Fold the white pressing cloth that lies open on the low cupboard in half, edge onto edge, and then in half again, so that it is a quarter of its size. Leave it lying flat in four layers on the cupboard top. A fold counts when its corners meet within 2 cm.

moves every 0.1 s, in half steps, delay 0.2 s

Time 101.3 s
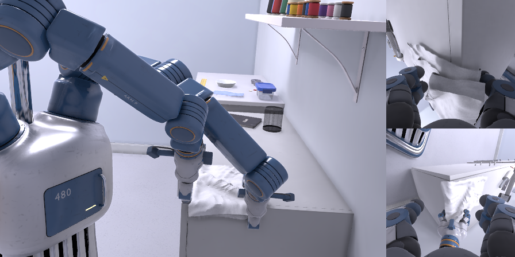C517 R505593458504576565509435576090t500444616i515556618m485556618e440512405 L546620481502566575497575434079t500551616i515449618m485449618e487543472

R514536539509496496500 L497496497t500495500i500505500m500505500
R506520522 Lt500498500i500501500m500502500e507500506
R500506506 Lt500497500i500505500m500505500
R500500500 Lt500499500i500501500m500501500e512498510
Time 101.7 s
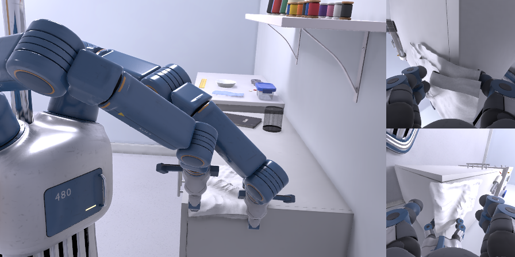C517 R508602468502569572503428569090t500443616i515556618m485556618e445522407 L546619480503564576498576436070t500546616i515453618m485453618e488544472

R502512509 L501500498502500501500t500496500i500503500m500503500
R509522521500498500500 L501496496504500501500t500495500i500503500m500503500
R509520521
R501510511 Lt500495499i500504499m500503499
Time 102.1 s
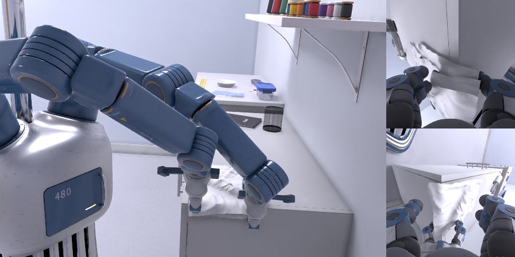C517 R509603469503570572503428569090t500443616i515556618m485556618e447525408 L546619479503564577498577436066t500544616i515456618m485456618e489545474

Li500504499m500504499e506496508
R500506506 L498498499t500495499
R505518518 L499498498502500499500t500496500i500503500m500503500
R507520521 Lt500496500i500503500m500503500
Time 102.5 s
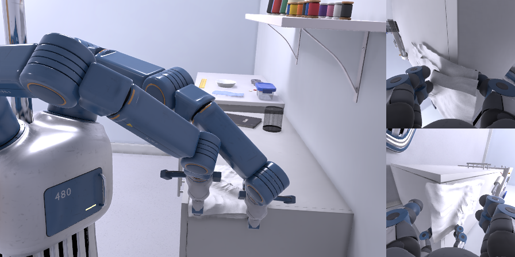C517 R510606471502570572502428570090t500443616i515556618m485556618e448527410 L546619479502563577497577437058t500540615i515460617m485459617e489545475

R504512509 L500498500e507504506
R501502502 Lt500497500i500503500m500503500e508500508
R499500502 L499498502502500501500t500496500m500503500
R502506509 L498498499i500502500e505508505
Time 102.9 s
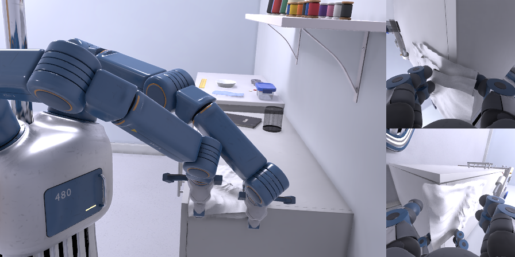C517 R511609474502570572503428570090t500443616i515556618m485556618e449529411 L546619478503562578498578438053t500537615i515462617m485462617e490546476

R503512511 L499498498502500499500i500502500m500502500e506508508
R502508509 L500498500502500499500t500496499i500502500m500502500e504508507
Li500503500m500502500e506506508
Lm500502500
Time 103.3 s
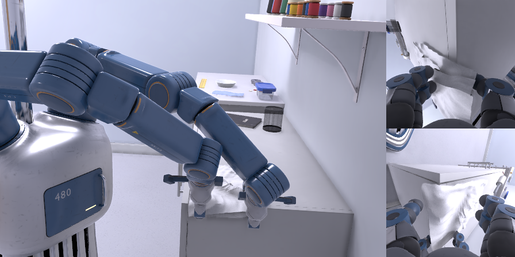C517 R511611476502570572503428570090t500443616i515556618m485556618e450531413 L546619478503561579498579439048t500535616i515464617m485464617e491548477

L498498499502500501500t500497500m500502500
L499496498t500497500
L499496496t500497500i500501500m500502500
L499494496498500499500t500497500i500502500
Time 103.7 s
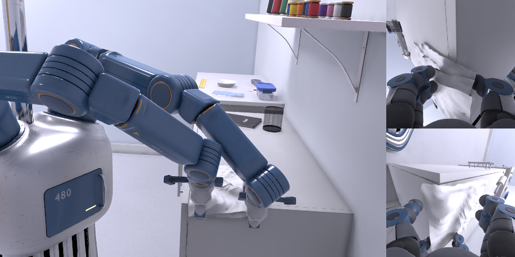C517 R511611476502570572503428570090t500443616i515556618m485556618e450531413 L546618477503560580498580440044t500533615i515467617m485466617e491549477

L499496498489500501500t500497500m500502500
L499496498481500501500t500497500i500503500m500502500
L498496499475500501500t500500501i500500501m500500501
L500494500473500501500t500497501i500505501m500505501
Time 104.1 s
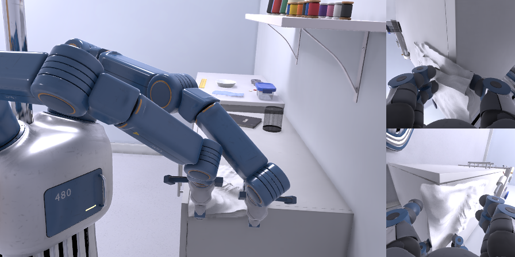C517 R511611476502570572503428570090t500443616i515556618m485556618e450531413 L546618477503564576497576436039t500530615i515468617m485468617e492542478

L500494500471500500500t500496500i500510500m500510500e523436536
L499496498470500502500t500494500i500512500m500512500
L500494500470500502500t500495500i500506500m500508500
L498496499470500502500t500495500i500506500m500506500
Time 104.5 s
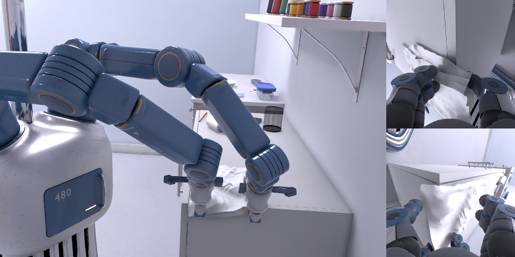C517 R511611476502570572502428569090t500443616i515556618m485556618e450530413 L546617476503579561497561421031t500527616i515473618m485473618e497528486

L500494500470500502500t500495500i500506500m500506500
L500494500470500502500t500495500m500506500
L499494502470498502500t500495500i500506499m500506499
L499494502468500502500t500495500i500506499m500506499
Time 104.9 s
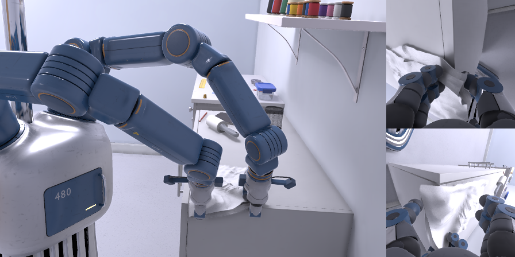C517 R511611476502570572503428570090t500443616i515556618m485556618e450530413 L546616476502591542496542409018t500522616i515481618m485481618e499518495

L499494504466500501500t500495500i500507502m500507502
L498492506466500501500t500495500i500507503m500506503
L500492506470500502500t500495500i500508501m500507501
L501494504479500502500t500495500m500507498
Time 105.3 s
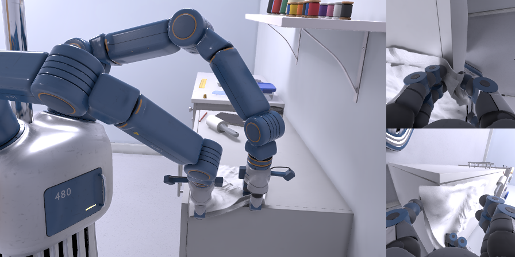C517 R511611476502570572502428570090t500443616i515556618m485556618e450530413 L546615477501598519496519402008t500516616i515486619m485486620e501510507

L499498502487500501500t500495500i500506498
Lt500494500i500505498m500504498
Lt500494499
Lt500494500
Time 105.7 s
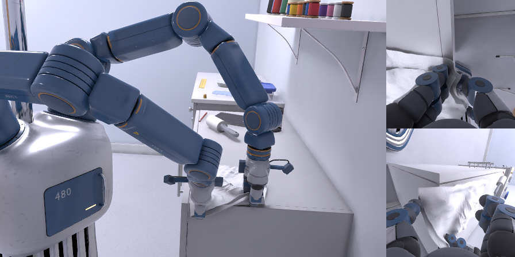C517 R511611476502570572503428570090t500443616i515556618m485556618e450530413 L546614478500600505496505400000t500511616i515492620m485493619e502508513

L499498502
Lt500499499
Lt500495497i499501500m501500500
Lt500493496i499503499m501503499
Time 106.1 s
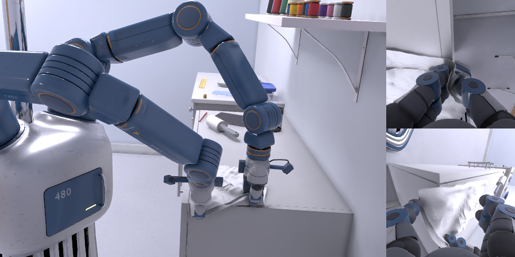C517 R511611476502570572503428570090t500443616i515556618m485556618e450530413 L546614478500600505496505400000t500508618i516492620m484492619e502508513

Lt500490494i499505497m501505498
hold
Li499506497
hold
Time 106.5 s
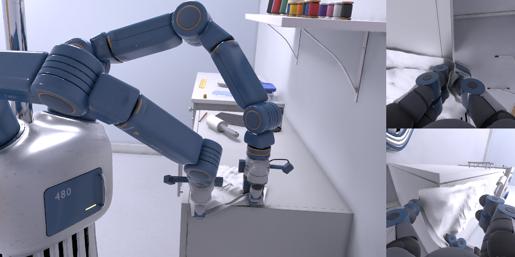C517 R511611476502570572502428570090t500443616i515556618m485556618e450530413 L546614478500600505496505400000t500507617i516491620m484492620e502508513

Rt500501500
R499506496
R500516492t500503500i500498500m500498500
R500528492i500497500m500497500
R500534494i500499500m500499500
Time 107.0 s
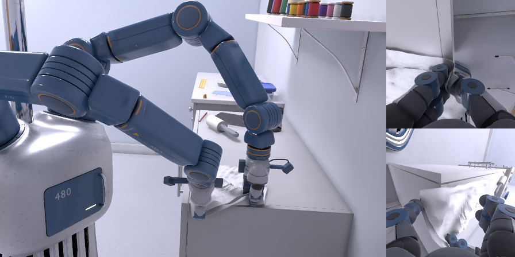C517 R511613475502570572502428570089t500444616i515555618m485555618e450532412 L546614478500600505496505400000t500506617i516491620m483492620e502508513

R499532502
R501526511t500501500i500499500m500499500
R501516519t500504500i500497500m500497500
R499508525t500500499i500501500m500501500
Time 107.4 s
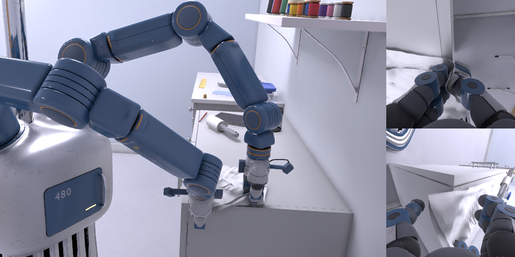C517 R512620475502569572502428569086t500445616i515554618m485554618e451537414 L546614478500600505496505400000t500506617i516491620m483492620e502508513

R499502525t500499500i500499500m500499500
R500498523t500501500
R500496515502500499500
R500498506504500499500t500505500i500498500m500498500
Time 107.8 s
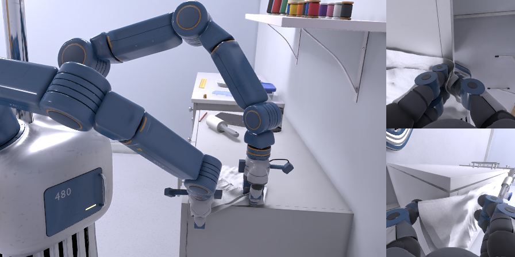C517 R512621480502570572503428570084t500446616i515553618m485553618e452538416 L546614478500600505496505400000t500506617i516491620m483492620e502508513

R500498500504502499500t500503500i500497500m500497500
R499496498504502499500t500505500i500496500m500496500
R499496498504500499500t500505500i500496500m500496500
R499496498504500499500t500505500i500496500m500496500
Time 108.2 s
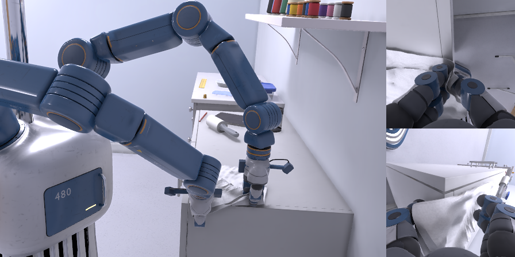C517 R512620481503567574503426567078t500450616i515551618m485551618e452539415 L546614478500600505496505400000t500506617i516491620m483492620e502508513

R499498496506500502500t500505500i500495500m500495500
R499498496506500502500t500505500i500494500m500494500
R501496498504500499500t500505500
R499496498504500499500t500505500i500495500m500495500
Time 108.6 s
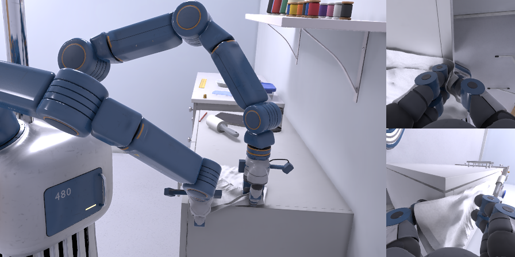C517 R512620480503564577503423564068t500456616i515546618m485546618e451541414 L546614478500600505496505400000t500506617i516491620m483492620e502508513

R499496496504500499500t500505500i500495500m500495500
R499498496504500499500t500505500i500495500m500495500
R499498496504500499500t500505500i500495500m500495500
R499496498504500499500t500505500i500495500m500495500
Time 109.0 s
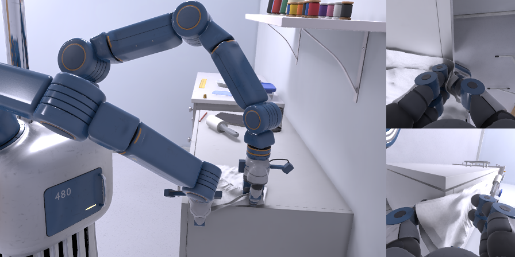C517 R512619479503562579502421562057t500461616i515541618m485541618e450543412 L546614478500600505496505400000t500506617i516491620m483492620e502508513

R499496498504500499500t500505500i500495500m500495500
R499496498506500502500t500505500i500494500m500494500
R499496496504500501500t500505500i500494500m500494500
R501498496502500499500t500505500i500494500m500494500
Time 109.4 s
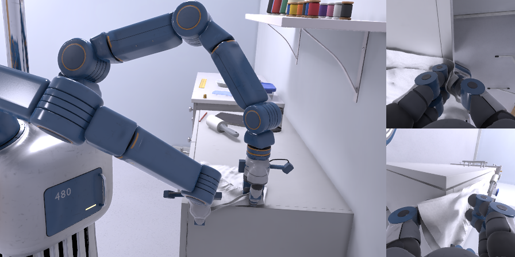C517 R512618478503559581503419559047t500466616i515536618m485536618e449544411 L546614478500600505496505400000t500506617i516491620m483492620e502508513

R501498498498500499500t500505500i500494500m500494500
R498496499491500502500t500505500i500494500m500494500
R498494499483500501500t500505500i500494500m500494500
R500494500477500500500t500505500i500494500m500494500
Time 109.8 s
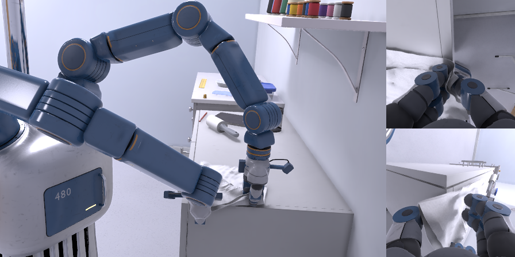C517 R512618478503560580503420560035t500472616i515529618m485529618e450543411 L546614478500600505496505400000t500506617i516491620m483492620e502508513

R498496499473498501500t500505500i500494500m500494500
R498496499472500503500t500502499i500498499m500498499
R500494500473500501500t500504498i500496498m500496498
R500494500471500500500t500504500i500495500m500495500
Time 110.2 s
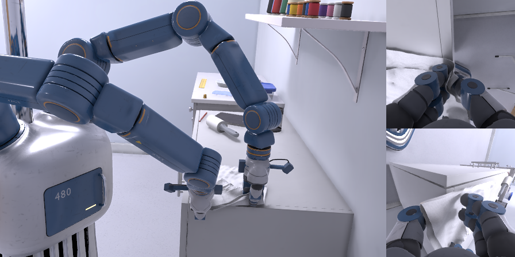C517 R511617477502574567503433574024t500477616i515524618m485524618e452532416 L546614478500600505496505400000t500506617i516491620m483492620e502508513

R500494500470500502500
R500494500472500503500t500503501i500496501m500496501
R500496500473500501500t500504500i500495500m500495500
R498496499471500500500t500505500i500494499m500494499
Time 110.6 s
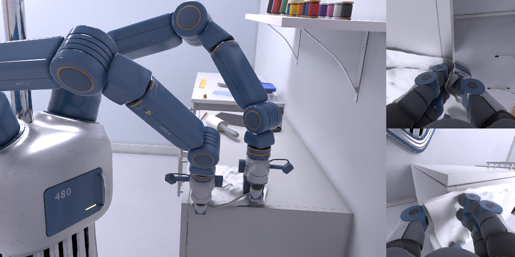C517 R512616477502587549504451587017t500480616i515520618m485520618e455521426 L546614478500600505496505400000t500506617i516491620m483492620e502508513

R498494501468500502500t500505500i500494500m500494500
R499492504468500502500t500505500i500493502m500493502
R501492504466500501500t500505500i500493502m500493502
R499494504466500503500t500505500i500492500m500492500
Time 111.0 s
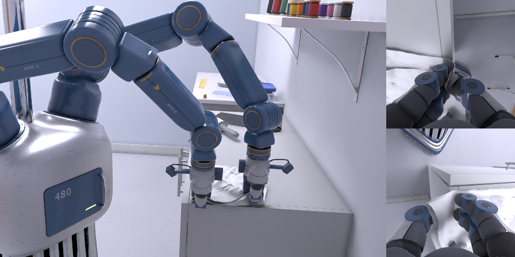C517 R512615478501596528504472596007t500485616i515515619m485514619e456513440 L546614478500600505496505400000t500506617i516491620m483492620e502508513

R499494504470500502500t500505500
R499496504479500500500t500505500i500494498e498492558
R499496502487500501500t500506500m500496499
Rt500506499
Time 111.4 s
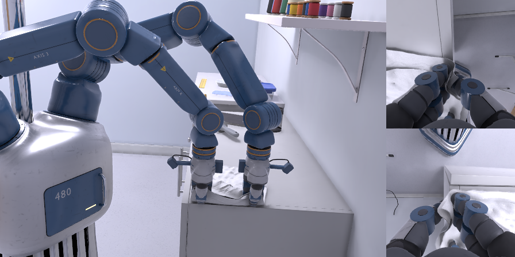C517 R512614478500600507504493600000t500490616i515509620m485508620e456509455 L546614478500600505496505400000t500506617i516491620m483492620e502508513

hold
Rt500503498
Rt500504498i500499500m501500500
Rt500507496i500497499m501498499
R500490506498498499500t500509495i500495498m501496498 L500490506498500499500
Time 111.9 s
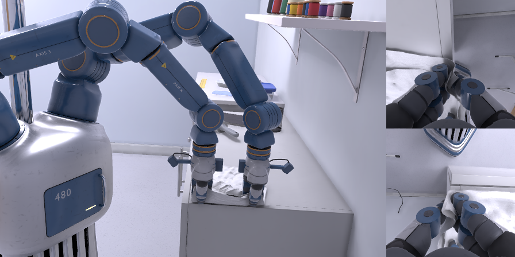C517 R512613478500600505504495600000t500492617i515509620m484508620e456509457 L546614478500600505496505400000t500506617i516491620m483492620e502508513

R502478515496500499500t500510494i500494497 L502478515496500499500
R502468523496500501500 L502468523496500501500
R502464530494500500500m501495498 L503464528496500501500
R505460535 L504460530496500501500
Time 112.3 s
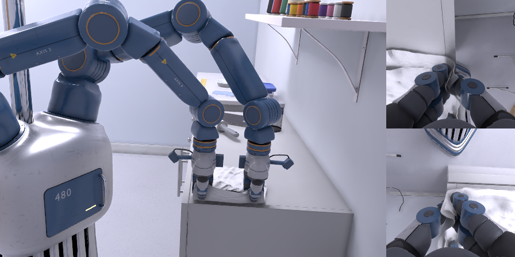C517 R512609481500600503504497600000t500493617i516508620m484508620e455507460 L546610481500600503496503400000t500506617i516491620m483492620e501505517

R506458539498500499500 L506456537496500501500
R504456545498500501500 L505456543
R504456551 L505456547e486472542
R506458554 L507458550e486476542
